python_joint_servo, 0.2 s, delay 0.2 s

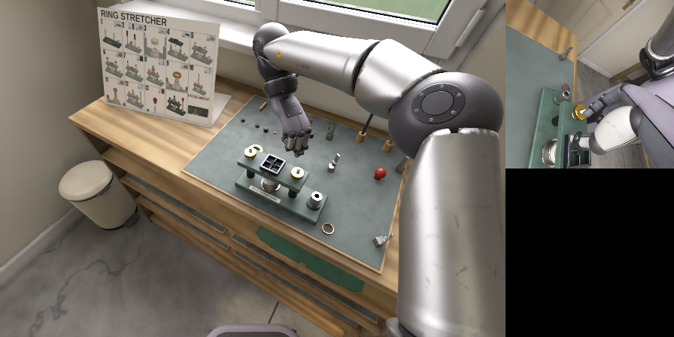R joints 123 11 49 64 142 115 13, 478 -87 962, 0 0 -100, -91 -42 0, 16, tips 12 20 105, 13 59 106, 5 37 63, -9 34 56. Torso joints 666. Base. Head 0 52. Camera 126 -1 1332, 62 0 -79, 0 -100 0
arm.servo_j([2.142, 0.196, 0.864, 1.118, 2.475, 2.016, 0.226])
arm.gripper.move(0.016)
arm.move_thumb(0.012, 0.020, 0.105)
arm.move_index(0.013, 0.059, 0.106)
arm.move_middle(0.005, 0.037, 0.063)
arm.move_ring(-0.009, 0.034, 0.056)
torso.move(0.666)
base.move(0.000, 0.000, 0.000)
head.move(-0.001, 0.902)

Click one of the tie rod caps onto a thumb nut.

arm.servo_j([2.167, 0.025, 0.761, 1.054, 2.230, 1.924, -0.452])
arm.move_thumb(0.012, 0.020, 0.104)
arm.move_index(0.012, 0.059, 0.106)
arm.move_middle(0.005, 0.036, 0.062)
